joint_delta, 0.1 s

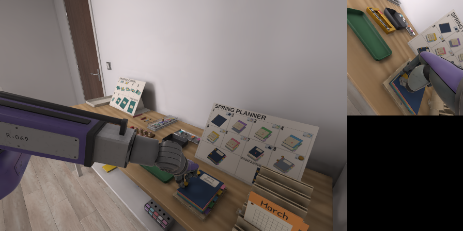R joints 28 75 60 37 -58 -81, 605 -184 52, 7 -8 -99, 81 58 1, 8, tips 15 37 121, 23 55 121, 7 66 123, -8 28 64, -17 31 56. Torso joints 693. Base. Camera 345 -559 517, 46 80 -38, 87 -49 1

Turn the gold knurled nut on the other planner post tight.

R484495483464584625492t504520492i499499499m499485494r500500500l500500501 B500500500
